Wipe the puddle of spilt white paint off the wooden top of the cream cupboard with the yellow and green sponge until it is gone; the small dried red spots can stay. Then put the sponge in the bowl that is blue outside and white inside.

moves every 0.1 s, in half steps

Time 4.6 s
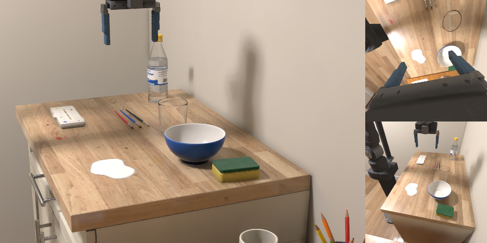C519 R470576619500600500592500538110

hold
R510504494500494500500
R525512481500484500495
R540520471500474500500
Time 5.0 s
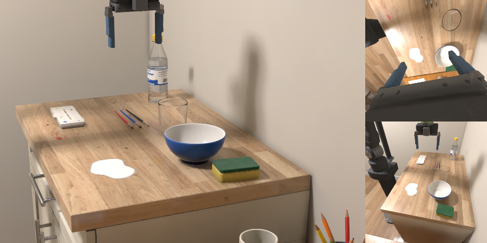C519 R473577616500600500589500546110

R550524465500468500493
R555526461500464500500
R555526459500464500497
R555526461499464498500
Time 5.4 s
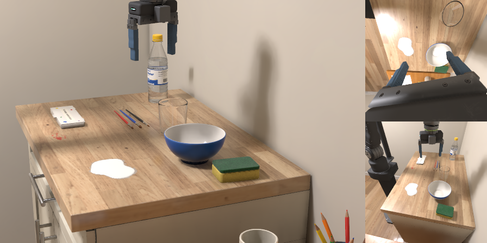C519 R485583607499600500574500568100

R555526461499464498497
R556526458500464500500
R559528459500464500497
R557528460499464498500
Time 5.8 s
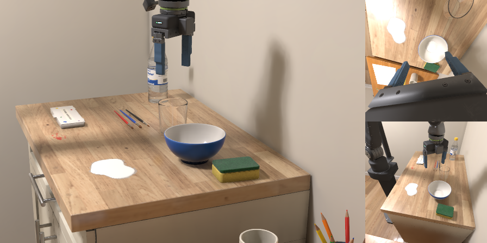C519 R497588599500600500552500585094

R555528461499464498497
R555530459500464500500
R555532461500464500500
R555534461499462498500
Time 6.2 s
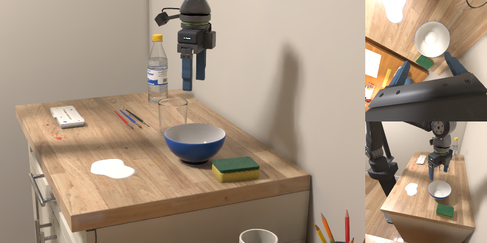C519 R509595590500600500527500596091

R552536464499462498495
R552540462500464500500
R550542465500464500497
R552552462499466498500
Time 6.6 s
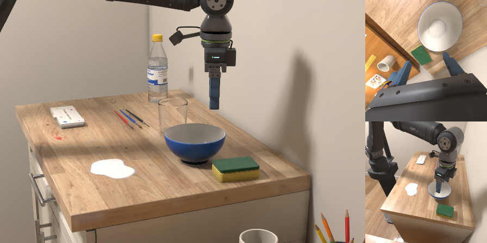C519 R520604582500600500500500600083

R553566461499468498500
R550574465500470500500
R536568472500474500497
R525558481499478498500
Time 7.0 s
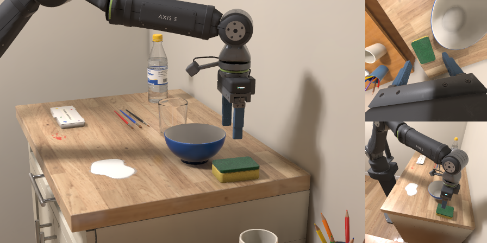C519 R529619575499600500478499598080

R517548489499484498500
R510530494499490498500
R503512497
hold
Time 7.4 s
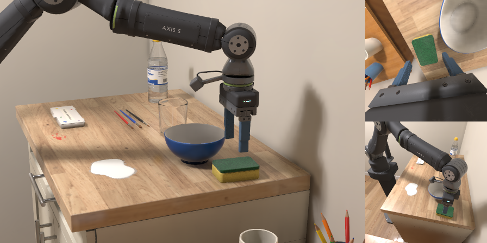C519 R531624573500600500472500596080

R500500500
hold
R500512500
R500532500500498500500
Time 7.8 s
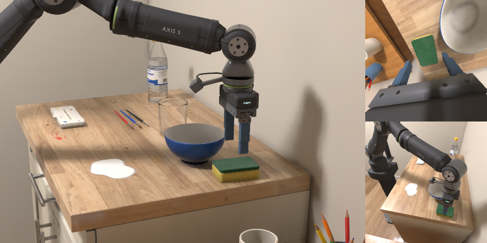C519 R531626573500600500472500596080

R502550499
R501558497
R499552498
R500540500500500500463
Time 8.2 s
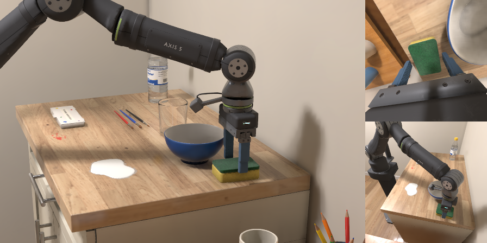C519 R531637573500600500471500596080

R500526500
R500514500
hold
hold
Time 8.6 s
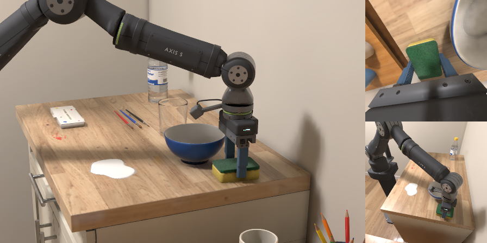C519 R531640573500600500471500596054

hold
hold
hold
hold
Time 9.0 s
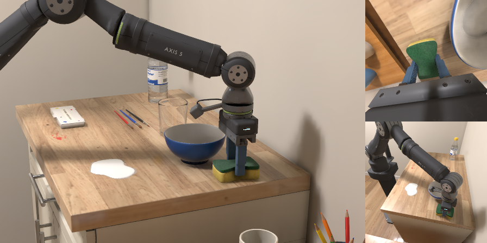C519 R532640573500600500471500596045

R500480500
R498458501
R498434501
R496422500
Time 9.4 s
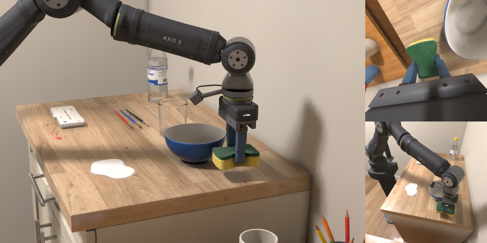C519 R531630573500600500471500596044

R474414500
R448418499
R422446499
R402474498
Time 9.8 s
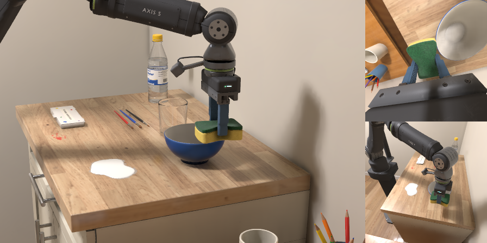C519 R518616573501600500471500596044

R392490498
R390496499
R394500499
R390500501
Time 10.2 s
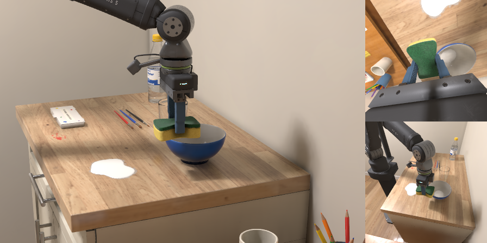C519 R495615573501600500471500596044

R390500499
R393504498
R396518499
R405536499
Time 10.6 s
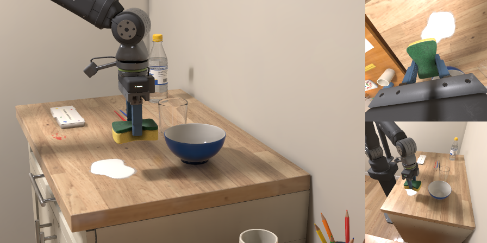C519 R472618573501600500471500596044

R434560501
R466576501
R485576500
R496562500
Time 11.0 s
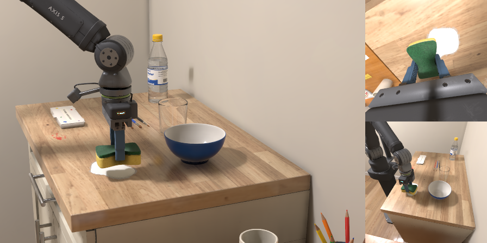C519 R465633573500600500471500596044

R500544500
R502530499
R500516500
R500508500
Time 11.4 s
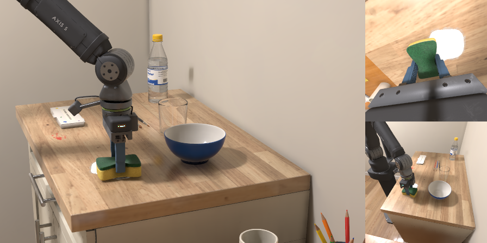C519 R465639573500600500471500596044

R500506500
hold
R500504500
R500506500
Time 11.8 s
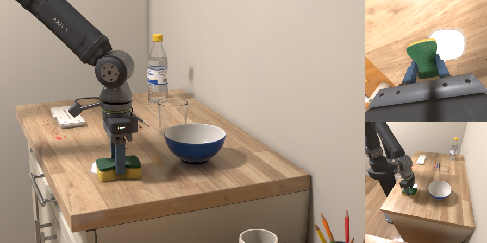C519 R465640573500600500471500596045

R500506500
R500506500
R500506500
R500506500
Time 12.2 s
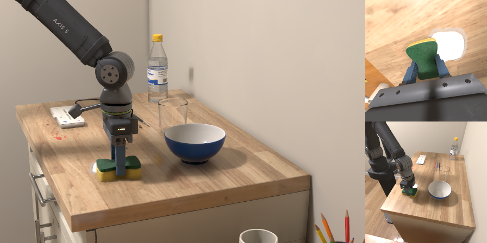C519 R465640573500600500471500596045

hold
hold
hold
hold
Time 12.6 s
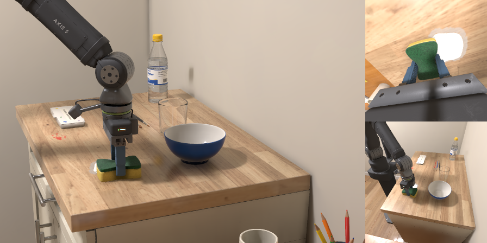C519 R465641573500600500471500596045

R500504500
hold
hold
hold
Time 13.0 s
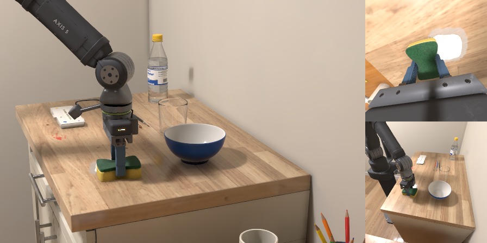C519 R465641573500600500471500596045

hold
hold
hold
hold
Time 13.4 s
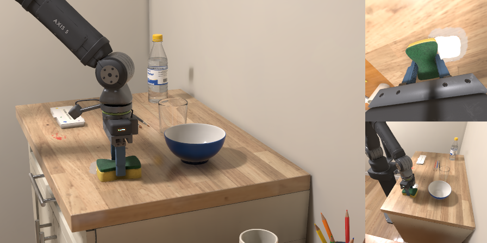C519 R465641573500600500471500596045

hold
hold
hold
hold
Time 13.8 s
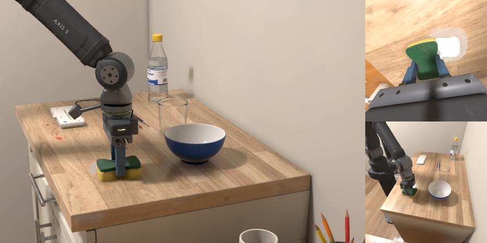C519 R465641573500600500471500596045

hold
hold
R497488503
R495474509
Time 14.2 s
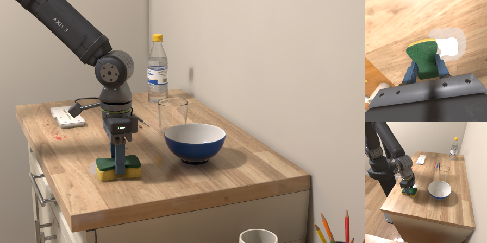C519 R464639574500600500471500596044

R486476523
R476490536
R474502536
R480512530
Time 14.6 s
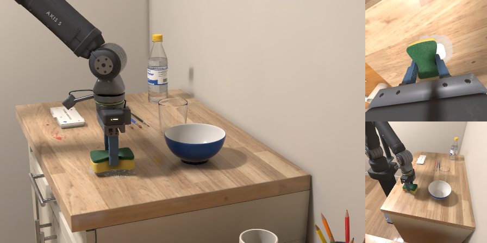C519 R460637580500600500471500596044

R490514517
R496512506
R498508501
R500506500
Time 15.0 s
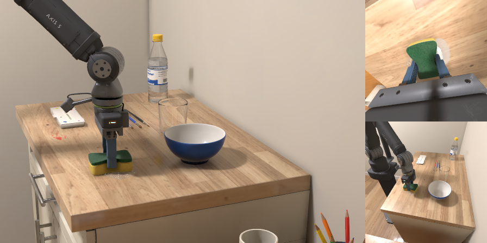C519 R459640582500600500471500596044

R500506500
R500508500
hold
R500506500
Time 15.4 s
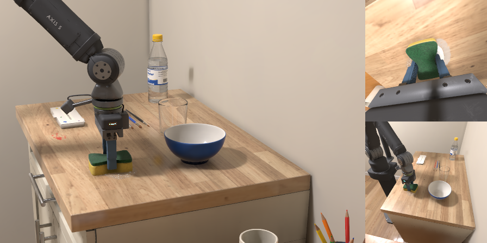C519 R459640582500600500471500596045

R500506500
R500506500
hold
R500502500
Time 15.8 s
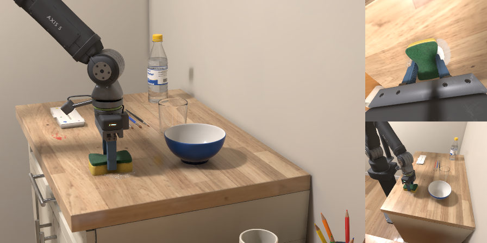C519 R459641582500600500471500596045

R499488503
R497474508
R490476523
R481488538
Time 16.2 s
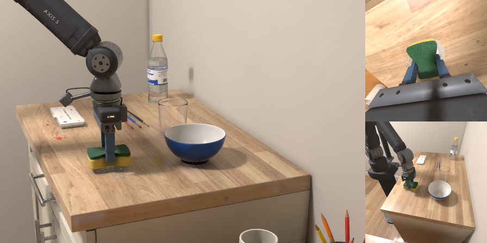C519 R457637585500600500471500596044

R482502540
R485512532
R492514518
R496512506
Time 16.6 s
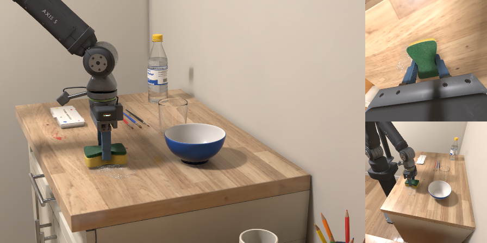C519 R455639591500600500471500596044

R500510500
R500508500
R500506500
R500508500
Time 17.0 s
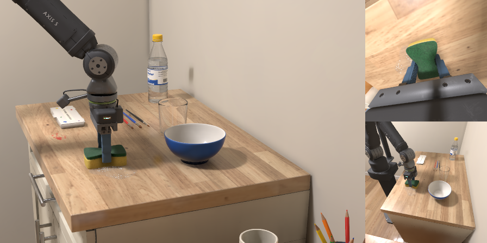C519 R455640591500600500471500596045

R500508500
R500506500
R500506500
hold
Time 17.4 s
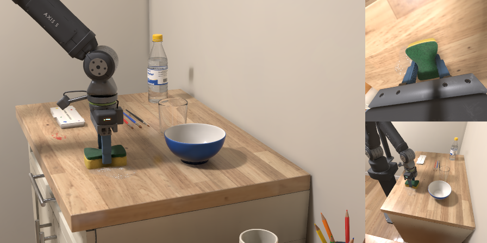C519 R455641591500600500471500596045

hold
hold
hold
hold
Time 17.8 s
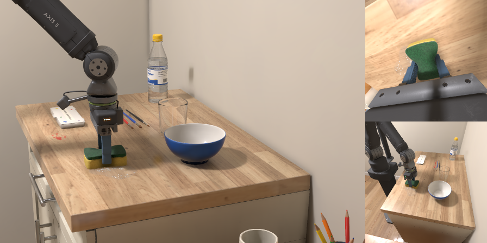C519 R455641591500600500471500596045

hold
hold
hold
hold
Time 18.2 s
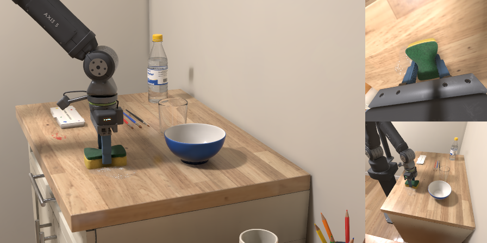C519 R455641591500600500471500596045

R510504503
R519504505
R529504501
R534504493
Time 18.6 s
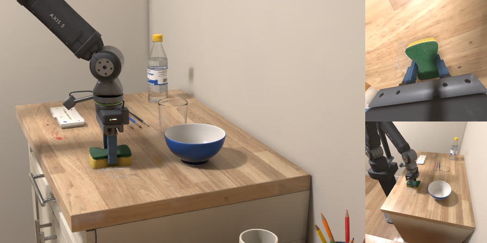C519 R459641591500600500471500596045

R536504481
R535502469
R530504458
R525504449
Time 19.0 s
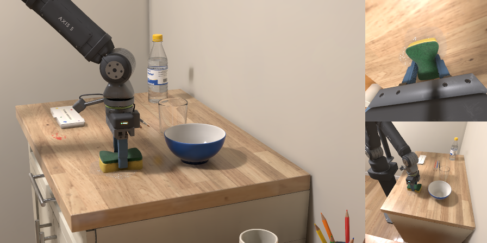C519 R465641584500600500471500596045

R517502446
R508502445
R499504444
R488504449
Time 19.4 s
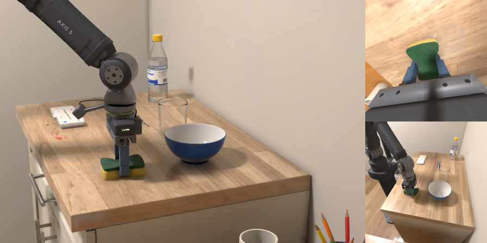C519 R466641573500600501471499596045

R475504460
R467502477
R461502499
R457504517
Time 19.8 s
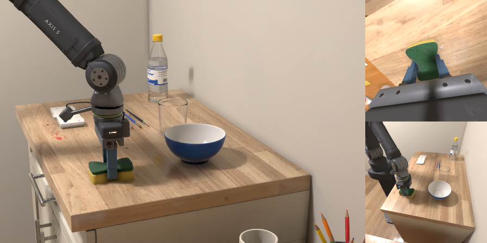C519 R460641570501600500471500596045

R460504535
R466504544
R473504550
R479504554
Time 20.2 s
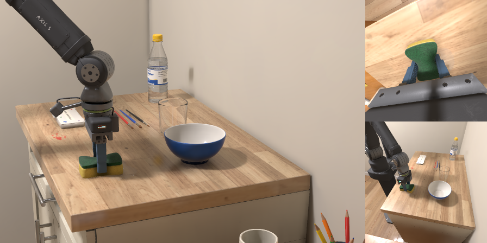C519 R453641580501600500471501596045

R484502556
R490502556
R497504557
R505504554
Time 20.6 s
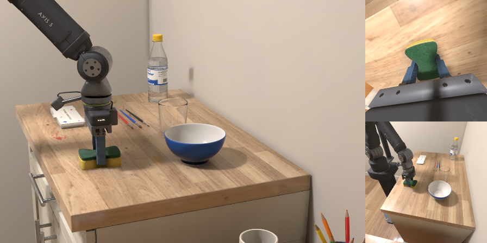C519 R452641591501600499471501596045

R516504545
R527504534
R536504514
R540502492
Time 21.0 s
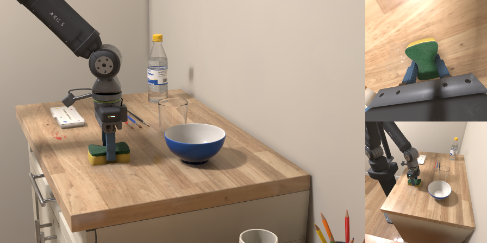C519 R458641596500600500471500596045

R541502473
R536502462
R530504451
R524504447
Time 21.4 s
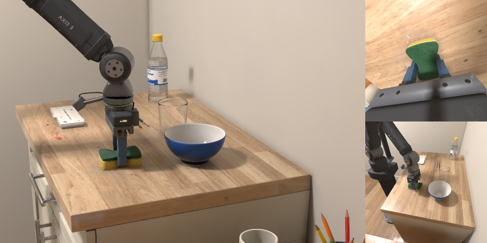C519 R465641588500600500471500596045

R519504445
R516502444
R511502442
R507504443
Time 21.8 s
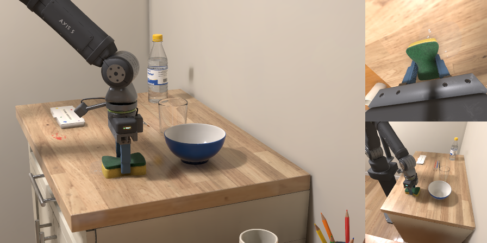C519 R467641576500600501471499596045

R500504446
R491504450
R479504459
R468504474
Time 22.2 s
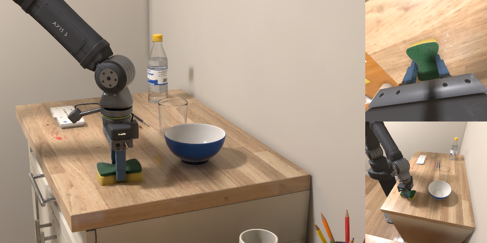C519 R465641567500600501471500596045

R460502497
R459502516
R462504535
R466504544
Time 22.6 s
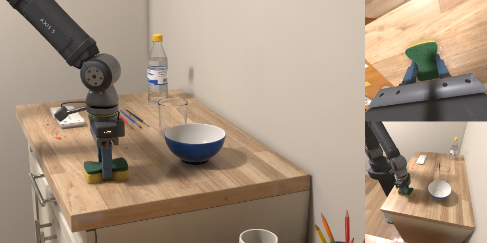C519 R457641571501600500471500596045

R471504551
R476502553
R479504556
R484504556
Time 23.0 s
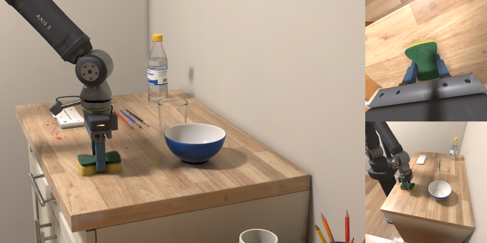C519 R452641582501600499471501596045

R488502556
R493504557
R500504554
R509502550
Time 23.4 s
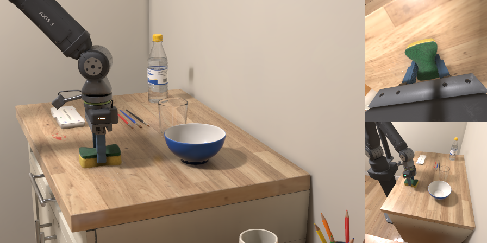C519 R452641594500600499471501596045

R520504539
R531504524
R539502501
R540502482
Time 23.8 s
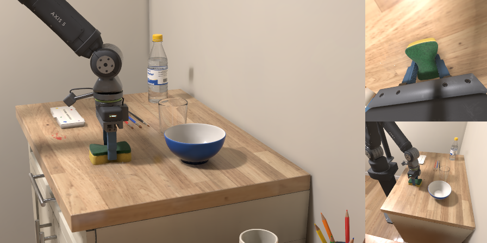C519 R458641597500600500471500596045

R538504465
R532504457
R527504450
R524502447
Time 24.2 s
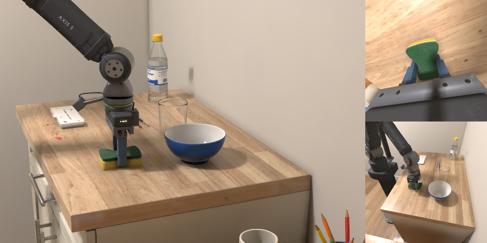C519 R465641588500600501471500596045

R520502447
R516504444
R511504442
R507502441
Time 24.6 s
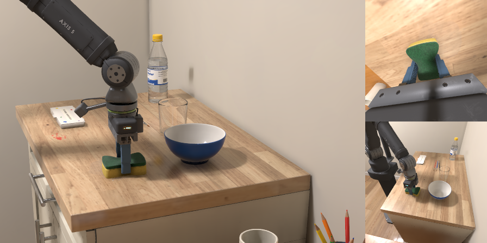C519 R467641576500600501471499596045

R499504444
R490504448
R478504461
R469504478
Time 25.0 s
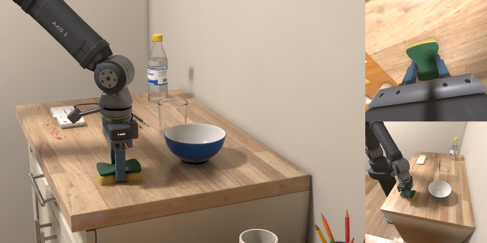C519 R465641567500600501471500596045

R467502505
R470502527
R477504546
R487504553
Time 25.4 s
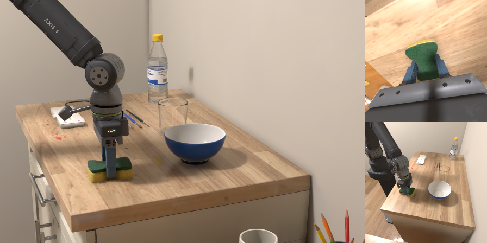C519 R459641573501600500471500596045

R495504556
R500504554
R502502536
hold
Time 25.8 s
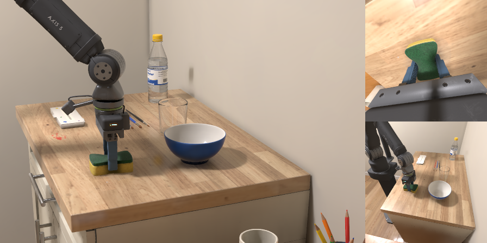C519 R459641582500600500471501596045

hold
hold
hold
hold
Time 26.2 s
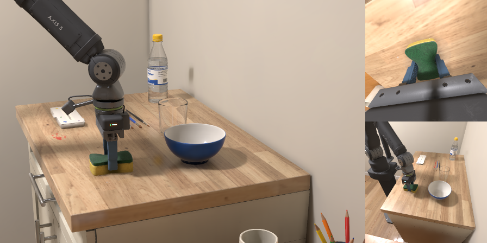C519 R459641582500600500471500596045

hold
hold
hold
hold
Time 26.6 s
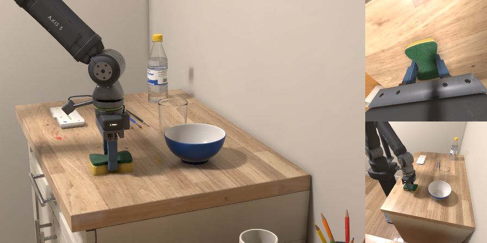C519 R459641582500600500471500596045

R501482502
R501460504
R503438503
R508422503
